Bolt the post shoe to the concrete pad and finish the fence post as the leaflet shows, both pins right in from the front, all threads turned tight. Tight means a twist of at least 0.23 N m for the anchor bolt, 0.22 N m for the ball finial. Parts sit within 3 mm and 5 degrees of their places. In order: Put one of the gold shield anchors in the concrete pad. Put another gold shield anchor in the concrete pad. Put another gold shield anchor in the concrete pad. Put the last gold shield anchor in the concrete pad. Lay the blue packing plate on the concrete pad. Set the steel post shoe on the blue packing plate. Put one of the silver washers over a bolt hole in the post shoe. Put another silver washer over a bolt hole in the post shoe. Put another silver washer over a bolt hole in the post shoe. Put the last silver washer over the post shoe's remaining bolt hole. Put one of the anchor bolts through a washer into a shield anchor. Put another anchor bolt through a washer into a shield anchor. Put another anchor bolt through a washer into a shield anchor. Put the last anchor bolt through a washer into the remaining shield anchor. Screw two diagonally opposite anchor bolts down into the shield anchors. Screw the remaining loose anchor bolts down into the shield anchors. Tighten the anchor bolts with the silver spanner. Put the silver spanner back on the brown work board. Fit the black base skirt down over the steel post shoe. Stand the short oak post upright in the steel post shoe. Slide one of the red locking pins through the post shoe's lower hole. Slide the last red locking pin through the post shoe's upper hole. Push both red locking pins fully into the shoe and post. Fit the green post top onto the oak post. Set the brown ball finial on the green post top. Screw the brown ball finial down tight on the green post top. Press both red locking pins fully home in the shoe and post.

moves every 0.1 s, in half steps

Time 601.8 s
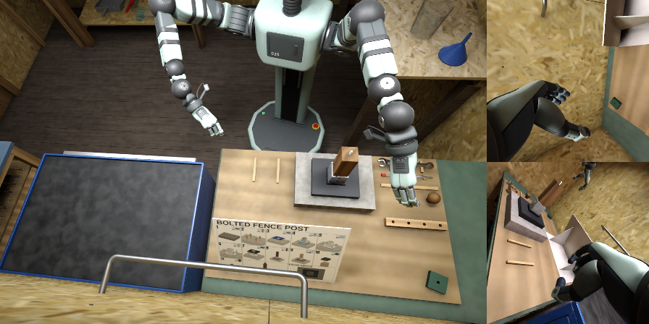C566 R460726375523594473561465429020t514517590i514562592m505536562r492534556e422660468 L597679304560577480533499594067t512500604i517421605m503421605r489420602e577639409

B488556563
B489551558
B490543550
B493532538
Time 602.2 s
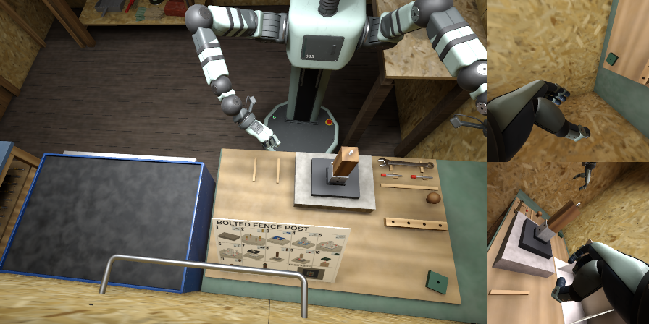C566 R506726361526594478573466441020t514517590i514562592m505536562r492534556e450660446 L654680316562578491516499599067t512500604i517421605m503421605r489420602e612639416

B496519523
hold
hold
hold
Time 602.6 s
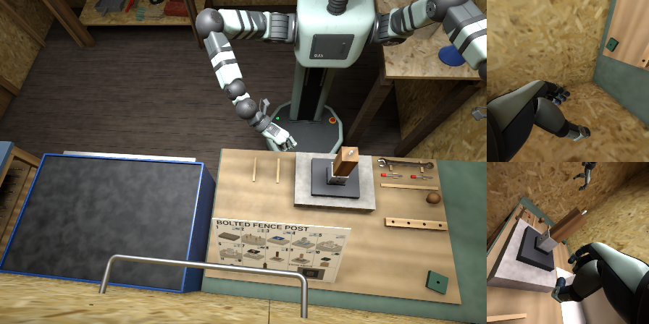C566 R515726359528594479576465444020t514517590i514562592m505536562r492534556e457661442 L665679320562578493512499599067t512500604i517421605m503421605r489420602e620639418

hold
hold
hold
hold
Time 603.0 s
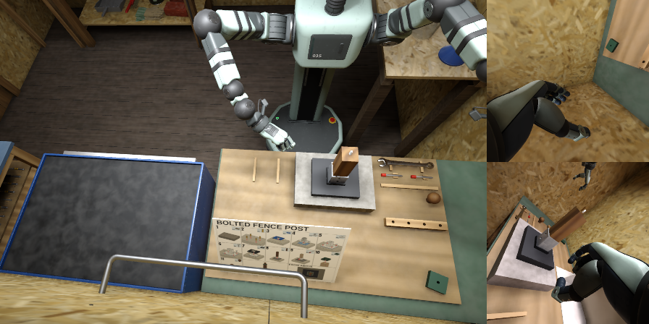C566 R515726359528594479575465444020t514517590i514562592m505536562r492534556e457660442 L664679320563578493512499599067t512500604i517421605m503421605r489420602e620639418

hold
hold
hold
Lt500502500i499498500m500509498r500504500
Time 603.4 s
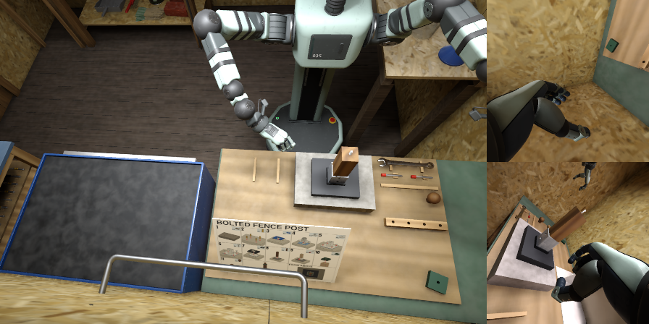C566 R515726359528594479575465444020t514517590i514562592m505536562r492534556e457660441 L664679320563578493512499599067t512500604i517421605m503421605r489420602e620639418

Lt500505500i497494500m501525489r500521495
Lt500508499i496492499m502538471r501540479
Lt501508499i497494498m502529465r502539460
Li498497499m502515473r504522464
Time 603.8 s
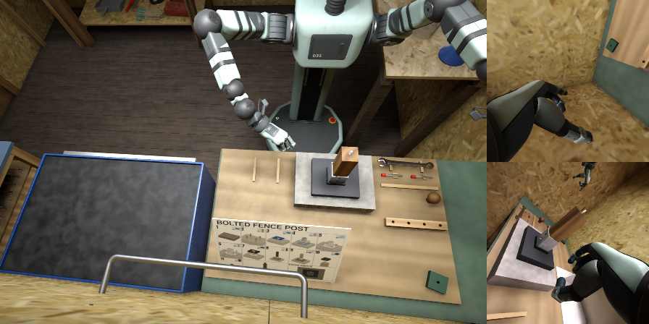C566 R515726359528594479575465444020t514517590i514562592m505536562r492534556e457660441 L664679320563578493512499599060t512508604i514412604m504459578r490461580e620639418

Lr501506476
Lm500502494
Lm500500496r500500496
R507498501502502501500 L500508506t500497501i500503501
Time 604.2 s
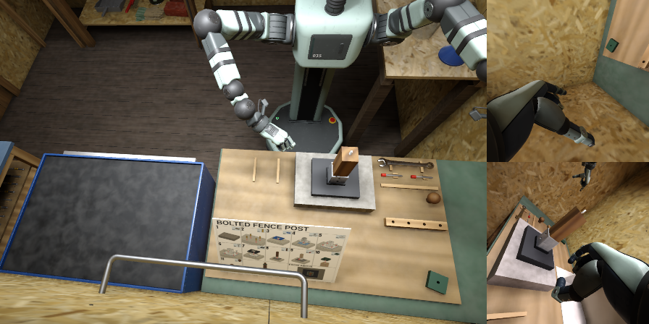C566 R515726359528594479575465444020t514517590i514562592m505536562r492534556e457660441 L664679320563578493512499599061t513511603i513411604m505464564r492467557e620639418

R518498497506508505500 L495530512t500494501i500507501m500500499
R531498492509514511500 L488552516t500491501i500509501r500500499
R541498486512518513500 L485568521t500490500i500510500
R550498482515522516500 L482580524t500490500i500510500
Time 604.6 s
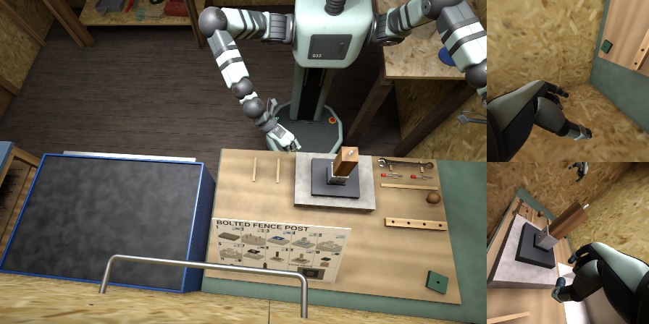C566 R519726358522596482573472437020t514517590i514562592m505536562r492534556e464655437 L662687322563578493512499599049t513503605i513420605m505463563r492467556e618638419

R551500481517522517500 L479590527t500489500i500510500
R548498481515522516500 L478594529t500489500i500510500
R547498482515522516500 L478594529t500489500i500510500
R543498484513520516500 L478592529t500490500i500511500
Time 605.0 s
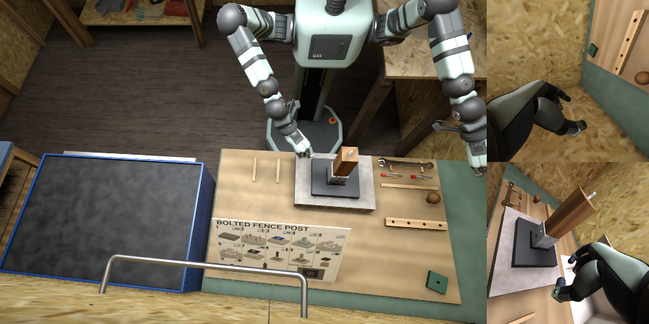C566 R531726353507600494562491422020t514517590i514562592m505536562r492534556e480648430 L657710328563578493512500599027t513488605i513435605m505463563r492467555e615639418

R533500489509516511500 L477594530t500491500i500505500
R522500493508510507500 L475594529t500496500i500505500
R508498499 L475592529t500497500
R500498503499502502500 L475592529t500498499i500504499
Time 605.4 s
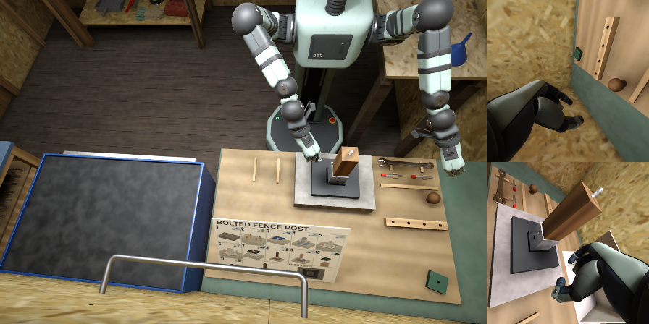C566 R537726351501600500555499417020t514517590i514562592m505536562r492534556e489646426 L652731334563578493512499599015t513481605i513442605m505463563r492467555e612644412

L475592529t501486496i502514496m500500498r500499498
L476590527t499499500i499500500m499500500r500499500
L478594529t500494499i500505499m500500499
L479590527t499505502i499493502m500500501r500500501
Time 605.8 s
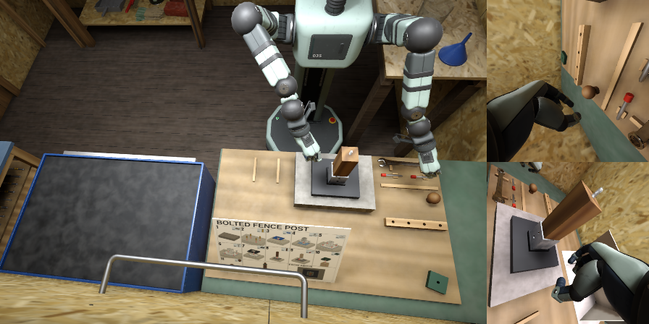C566 R536726351500600499555499416020t514517590i514562592m505536562r492534556e489646427 L648749339563578493512499599006t513474603i513448604m505463562r492466555e608654403

L482580524
L483568520
L490548512
L495532506t500501500
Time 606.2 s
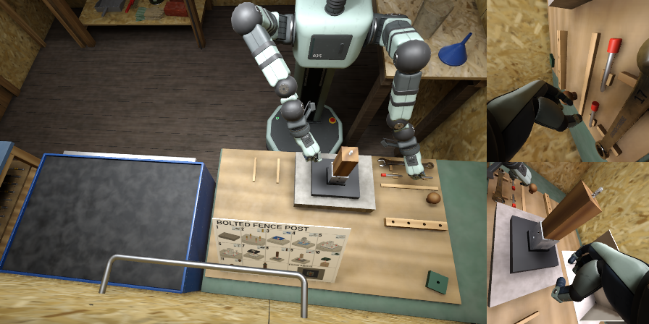C566 R536726351500600499555499416020t514517590i514562592m505536562r492534556e489646427 L644767344563578493512499599012t513478605i513443605m505463562r492466555e605664397

hold
L500502503
hold
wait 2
L502498501500498500500
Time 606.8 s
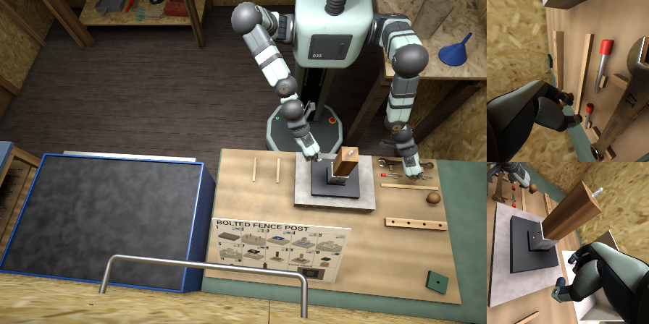C566 R536726351500600499555499416020t514517590i514562592m505536562r492534556e489646427 L644769344563578493512499599012t512478605i513443605m505463562r492466555e605666396

L502500501
L506510502
L511522502500498500500
L511528502499496502500
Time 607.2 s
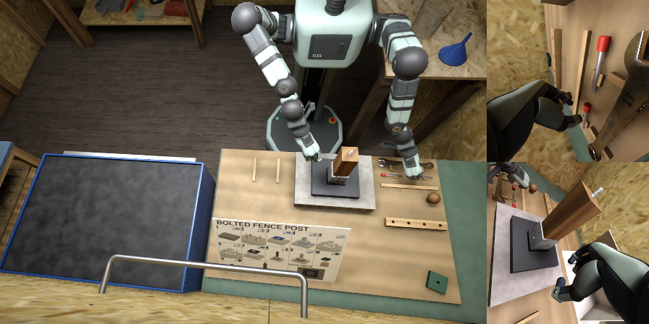C566 R536726351500600499555499416020t514517590i514562592m505536562r492534556e489646427 L645772344563578494510499599012t512478605i513443605m505463562r492466555e606668395

L509528502
L506524502
L503522503
L499514504
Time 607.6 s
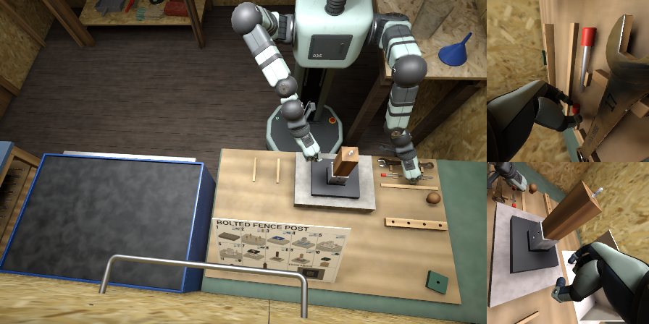C566 R536726351500600499555499416020t514517590i514562592m505536562r492534556e489646427 L646777344562578494509500600012t512478605i513443605m505463562r492466555e606674393

hold
L499500502
Lt500499500i500501500
Lt500495500i500505500
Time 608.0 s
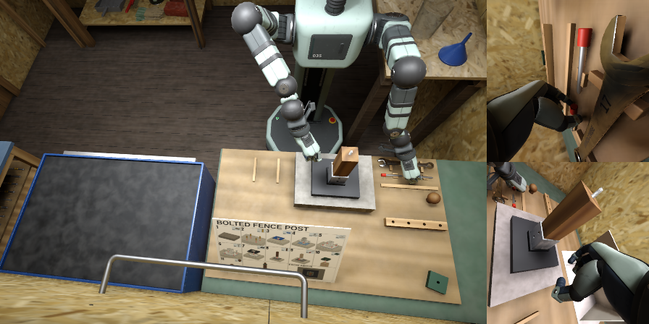C566 R536726351500600499555499416020t514517590i514562592m505536562r492534556e489646427 L646778344562578494509500600012t512478605i513443605m505463562r492466555e606674392

hold
Lt500495500i500506500
Lt500495500i501507500
Lt500495500i501507500
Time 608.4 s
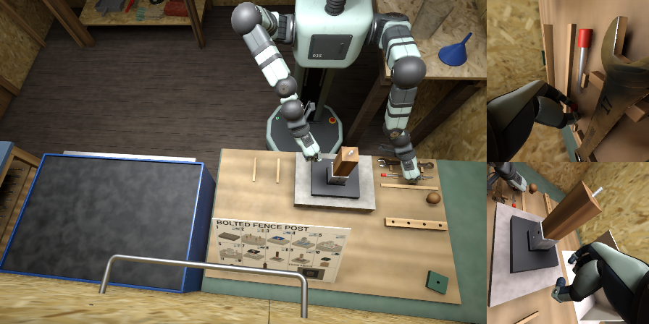C566 R536726351500600499555499416020t514517590i514562592m505536562r492534556e489646427 L646778344562578494509500600004t512472605i513448606m505463562r492466555e606674392

Lt501500500i501509499
Lt500497499i501507498
Lt501489496i502513495m500500498r500500499
Lt502480492i503518492m500500497r500500497
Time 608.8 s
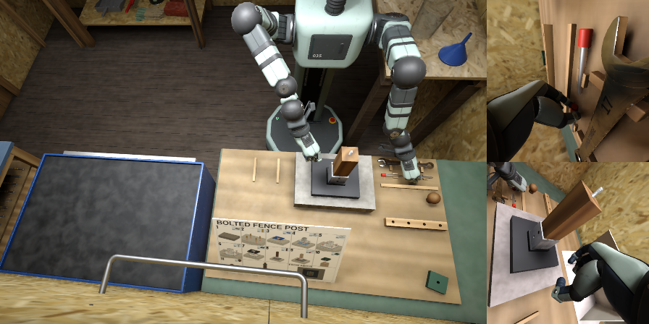C566 R536726351500600499555499416020t514517590i514562592m505536562r492534556e489646427 L646778344562578494509500600002t513472605i513451606m505463561r492466555e606674392

Lt502478491i504521491
Lm500500497r500500498
Lt502480492r500500498
Lm500500497r500500498
hold
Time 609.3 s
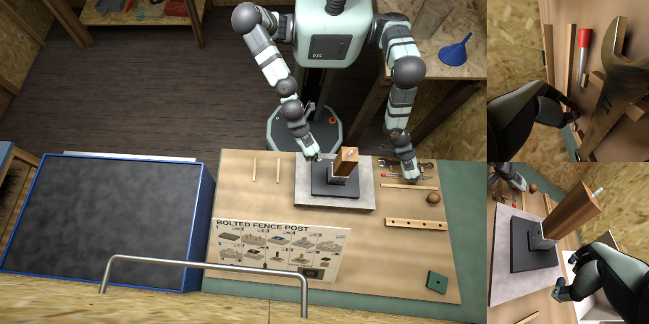C566 R536726351500600499555499416020t514517590i514562592m505536562r492534556e489646427 L646778344562578494509500600001t512471604i513450606m505463557r492466551e606674392

L500500503m500500497r500500498
L499484504503500500500
L492466506503502500500
L472458511508512499500t502485495i503517494m500500498r500499498
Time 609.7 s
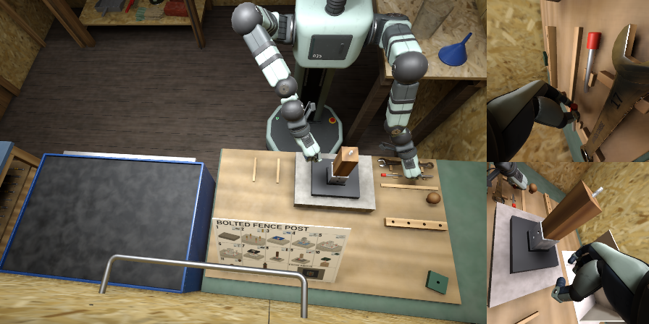C566 R537726351500600499555499417020t514517590i514562592m505536562r492534556e489646427 L645774345562578495511498599001t512471604i513450606m505463555r492466549e606671394

L450460518514522499500t502491497i502511496
L437462524520528499500m500499498
L431464525520530499500r500499499
L432466523520532499500t501489497
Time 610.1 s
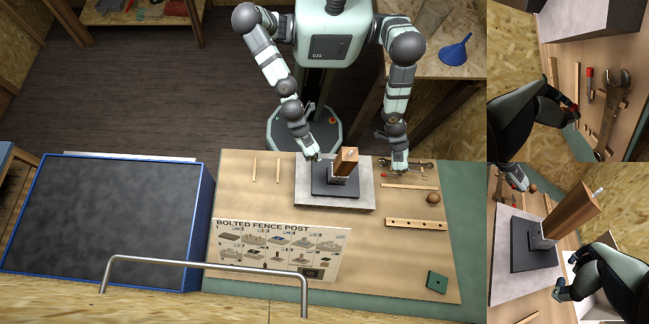C566 R536726351500600499555499416020t514517590i514562592m505536562r492534556e489646427 L630765350562578492532484593003t513472604i513451606m505462553r492464547e601659401

L434468525517532499500
L437468524514534499500
L437468524511534499500i502510497
L439468524511534499500
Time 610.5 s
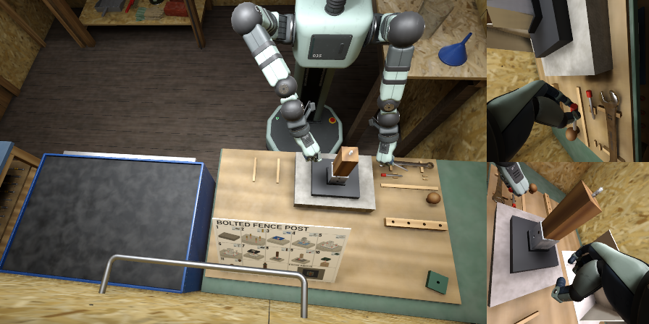C566 R536726351500600499555499416020t514517590i514562592m505536562r492534556e489646427 L616759355560578484555474580003t513472605i514450606m505462553r492464547e598650409

L441468526508536499500i501510497
L444470525506536500500t501490497e509470529
R502498501 L445470524504536498500i501511496e527472524
L445470524504536498500e527474524
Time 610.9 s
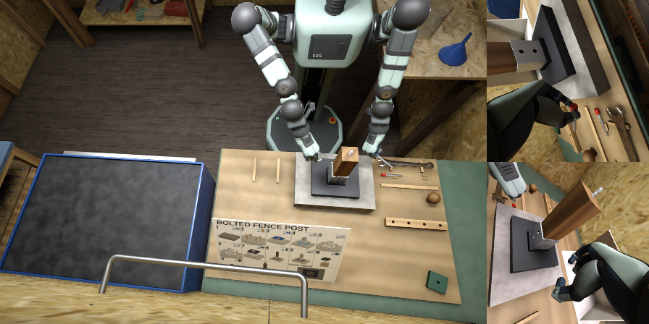C566 R536726351501600499555499416020t514517590i514562592m505536562r492534556e489646426 L603752360555578471574470560003t513471605i513450606m505462553r492464547e600643417

L448472524501536498500
L448472524498538499500
L445472524497538497500
L448474524495536496500
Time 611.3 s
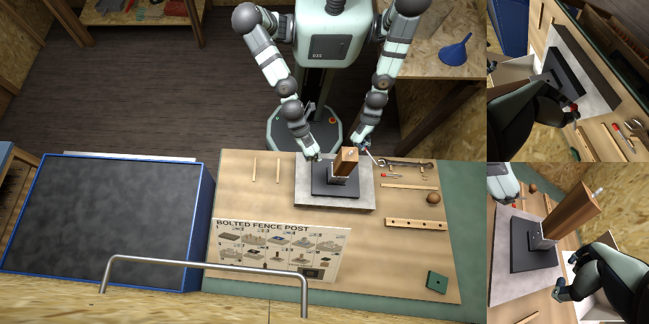C566 R536726351500600499555499416020t514517590i514562592m505536562r492534556e489646426 L591746364546577455588469537003t513471605i513450606m505462553r492464547e601638423

L451476523494536498500
L452474522493536496500
L452474522491536498500
L452476522490536496500
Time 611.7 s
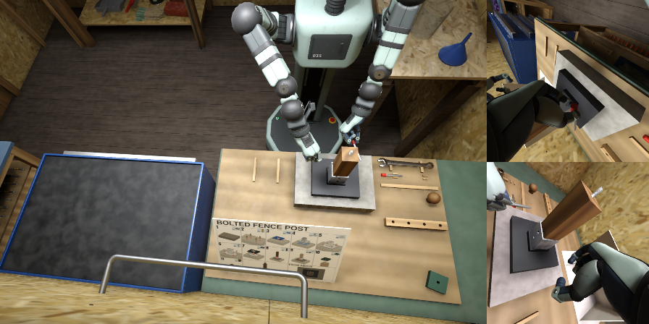C566 R536726351500600499555499416020t514517590i514562592m505536562r492534556e489646426 L579740369533572440594468513003t513471605i513450606m505462553r492464547e601634429

L455476522490534496500
L456478520490534496500
L459478517490532496500
L470484504491522498500
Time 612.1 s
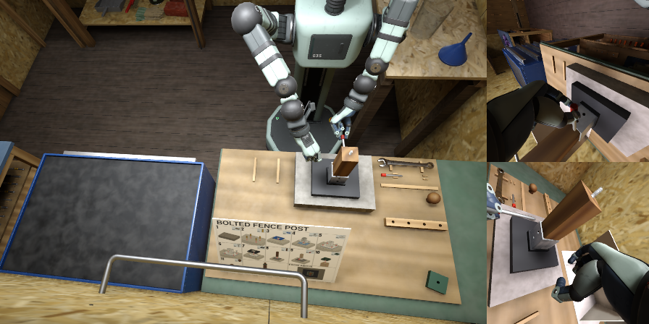C566 R536726351500600499555499416020t514517590i514562592m505536562r492534556e489646426 L570735372519566428594465493003t513471605i513450606m505462553r492464547e602632433

L484492488496512499500
L495496488
hold
L502498501
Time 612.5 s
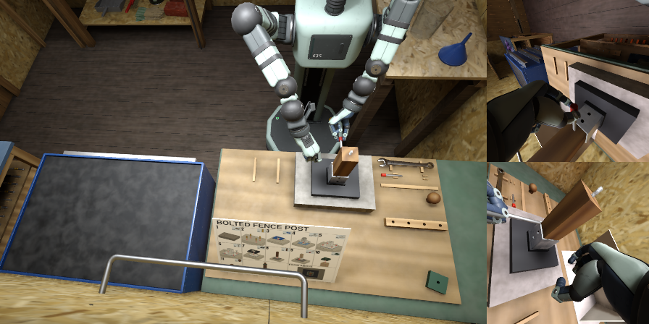C566 R536726351500600499555499416020t514517590i514562592m505536562r492534556e489646426 L568735370517566426593465490003t513471605i513450606m505462553r492464547e602633432

hold
hold
hold
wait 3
L503500503
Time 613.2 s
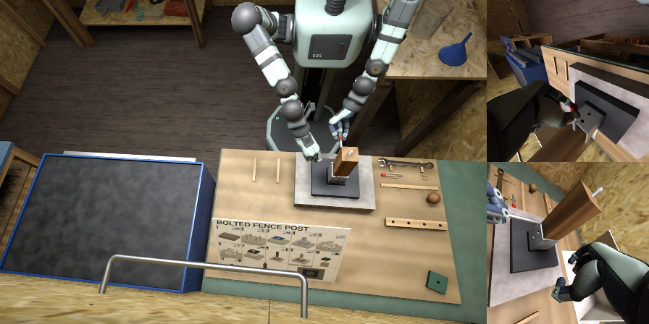C566 R536726351500600499555499416020t514517590i514562592m505536562r492534556e489646426 L568735370517566426593465490003t513471605i513450606m505462553r492464547e602633432

hold
hold
L500514500500502500500
L498532499
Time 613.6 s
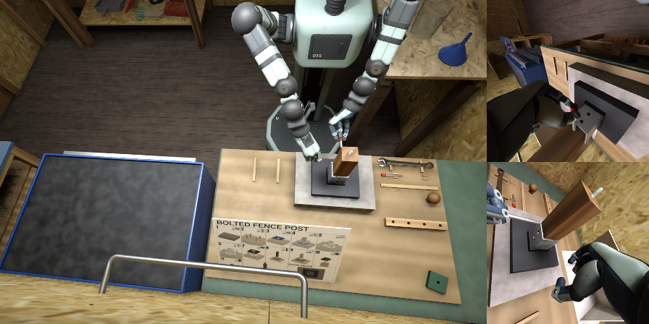C566 R536726351500600499555499416020t514517590i514562592m505536562r492534556e489646426 L568736370516566426593465490003t513471605i513450606m505462553r492464547e602633431

L498540499
L498538499
L499538502502502501500
L499538502
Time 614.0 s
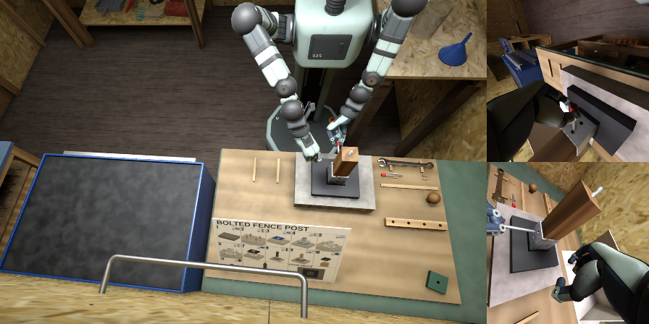C566 R536726351501600499555499416020t514517590i514562592m505536562r492534556e489646426 L568744369516566426593465489003t513471605i513450606m505462553r492464547e599639423

L501532498
L500524497
L498512493
L498502490
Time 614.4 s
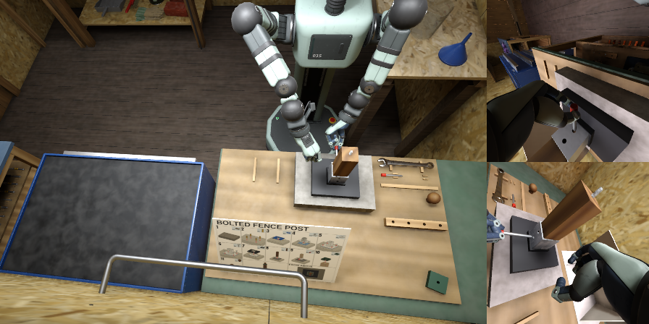C566 R536726351500600499555499416020t514517590i514562592m505536562r492534556e489646426 L567751368515566427593465488003t513471605i513450606m505462553r492464547e598643418

L499498492501500498500
L501498493
L501498496
hold
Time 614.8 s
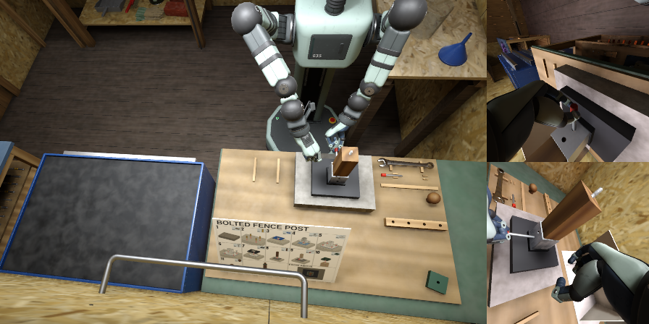C566 R536726351500600499555499416020t514517590i514562592m505536562r492534556e489646427 L567751366516567427593465488003t513471605i513450606m505462553r492464547e598643417

hold
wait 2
L501498496
L500498487
L497500479
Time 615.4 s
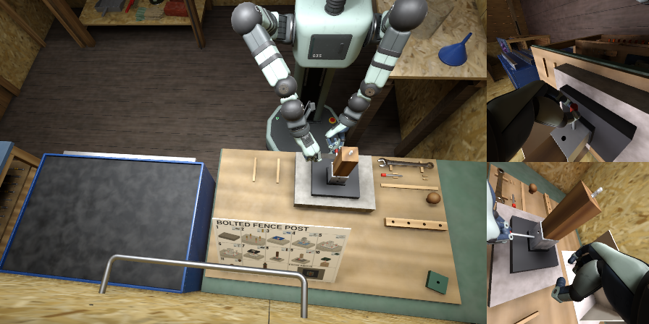C566 R536726351501600499555499416020t514517590i514562592m505536562r492534556e489646426 L567751365516567427593465488003t513471605i513450606m505462553r492464547e598643416

L497500473
L498498469
L498498469
L498498469
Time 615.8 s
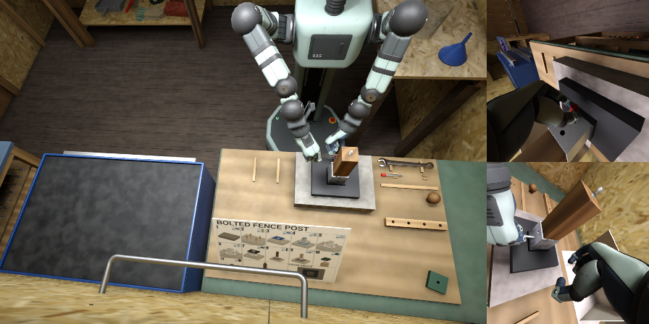C566 R536726351500600499555499416020t514517590i514562592m505536562r492534556e489646426 L566751357516567427593465488003t513471605i513450606m505462553r492464547e599645414

L499498470
L500498476
L499500483
L499500486
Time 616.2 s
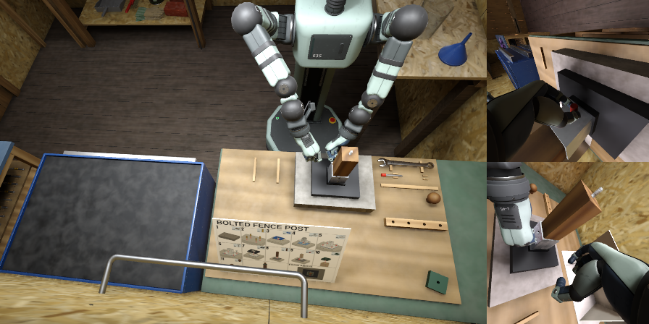C566 R536726351500600499555499416020t514517590i514562592m505536562r492534556e489646427 L566751351516567427593465488003t513471605i513450606m505462553r492464547e599647412

L501500490t502492498i501508498
L501500493t500497499i500502499
Lt499500500i500499500
Lt499501500
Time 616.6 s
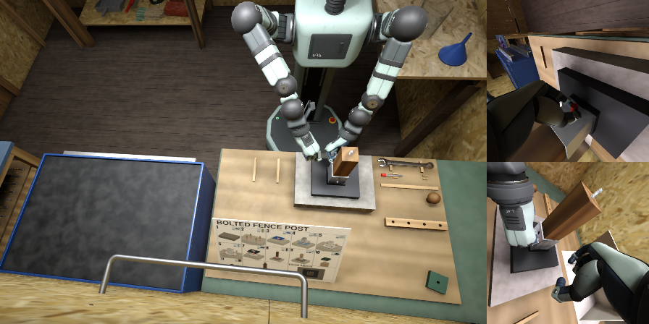C566 R536726351501600499555499416020t514517590i514562592m505536562r492534556e489646426 L565751351516567427593465488004t514472605i513449606m505462553r492464547e599648411

Lt499501500i500499500
Lt499502500i500499500
Lt498504500i499497500
Lt498508500i499492500m500501502r500501502
Lt498509500i499491499m500501503r500502505
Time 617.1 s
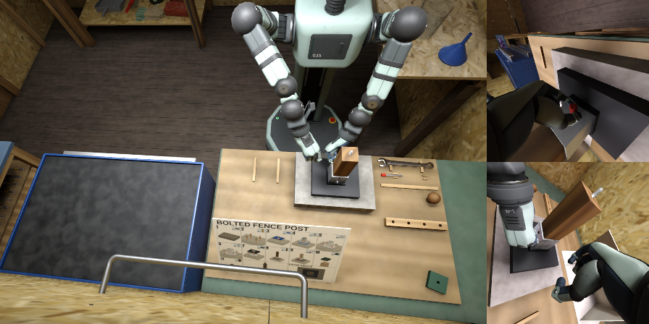C566 R536726351500600499555499416020t514517590i514562592m505536562r492534556e489646426 L565751350516567428593465488008t514475604i513446605m505463554r492465548e599648411

L501498496499500502500t497509500i499491499m500501506r500502505
Lt497508500m500500504r500501505
Lt497504501m500500506r500500504
Lt498498500i500501500
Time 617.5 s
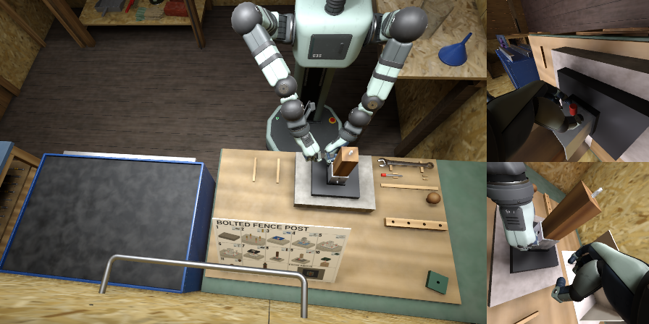C566 R536726351500600499555499416020t514517590i514562592m505536562r492534556e489646426 L565751350516567428593465488015t515479604i513440604m505463559r492466554e599648411

Lt499489498i501509499m500500501r500500499
Lt499482495i502517496m500500497
Lt500482495i502516496r500500498
Lt500486496i502511497m500500497r500500498
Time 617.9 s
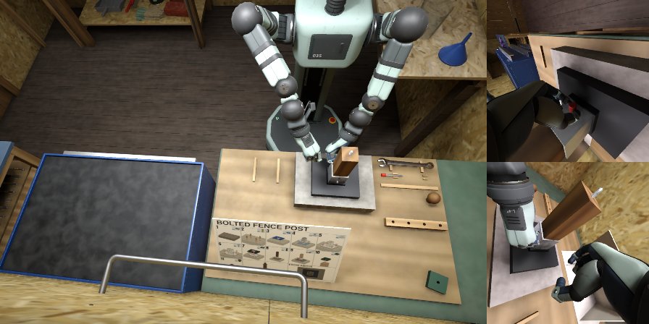C566 R537726351500600499555499417020t514517590i514562592m505536562r492534556e489646426 L566751350516567427593465488001t515470603i514449603m505463558r492466553e599648411

Lt499490497i501508498m500500497r500500498
Lt498494498i500504499r500500498
Lt498497499i500502500m500500497r500500498
Lt498499500i500499500r500500498
L500496500t498501501i500497501m500499499r500499498
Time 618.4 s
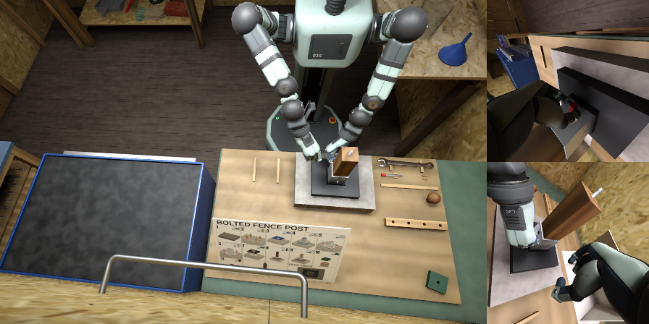C566 R536726351500600499555499416020t514517590i514562592m505536562r492534556e489646426 L565751350516567427593465488003t515471603i514448604m506463554r492466550e599648411

L501490517t498502501i499497501m500500501r500499500
L507484532499498502500t498503501i499497501m500500503
L518484534499488504500t499505501m500500504r500500503
L530488523499476507500t499506500i499498500m500500506r500501506
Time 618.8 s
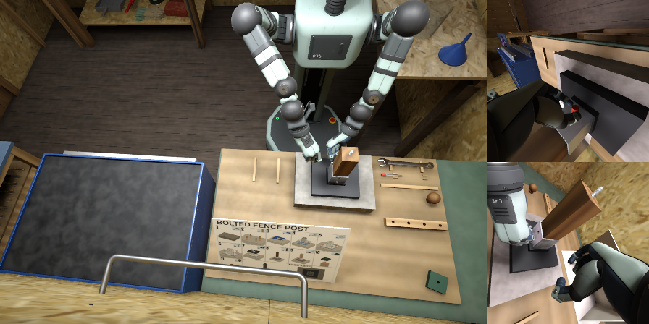C566 R536726350501600499555499416020t514517590i514562592m505536562r492534556e489646427 L567749354516567427593466490007t513473604i513445605m506463556r492465550e600645414

L537494509498468509500i500499500
L539498497498464509500t500502500i500499500m500501503
L539498494499464510500m500500502
L539498494499466510500
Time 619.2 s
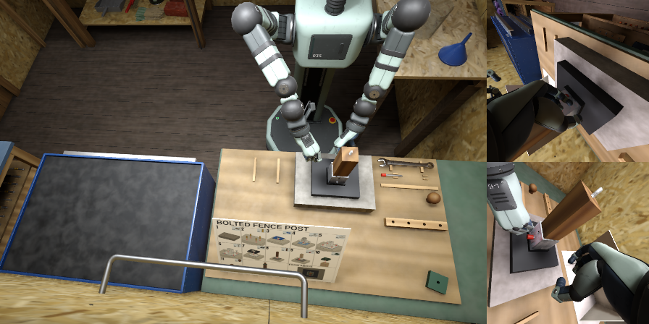C566 R536726351501600499555499416020t514517590i514562592m505536562r492534556e489646426 L576748355531568434595474517012t513478604i513443605m506464562r492466555e600643416

L539498494498466509500
L538498496498464509500
L538498496498464509500
L538498493498466509500
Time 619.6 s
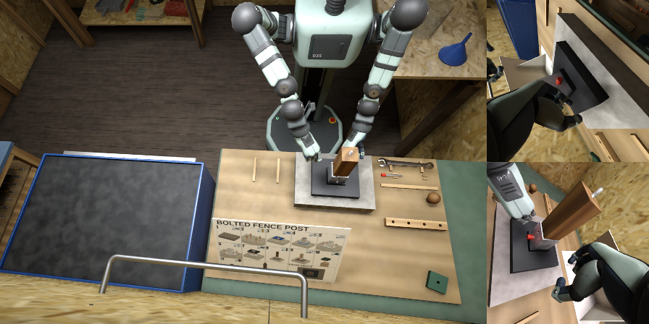C566 R536726351500600499555499417020t514517590i514562592m505536562r492534556e489646427 L585748354542570443589481541013t513478604i513443605m506464562r492466555e598643417

L538500493498464509500
L538500493498464509500
L536500495498466509500
L538500493498466509500e513508485
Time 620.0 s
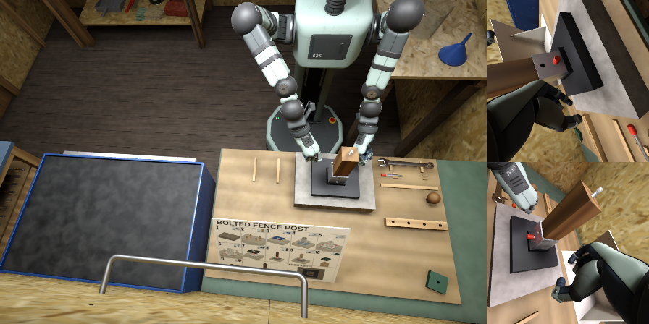C566 R536726351500600499555499416020t514517590i514562592m505536562r492534556e489646426 L593748352551573454576487564013t513478604i513443605m506463562r492466555e596644416

L538504493498466509500e525512477
L539510494498464511500e514516478
L539514494498464509500e500518479
L538518493498466509500e496522478
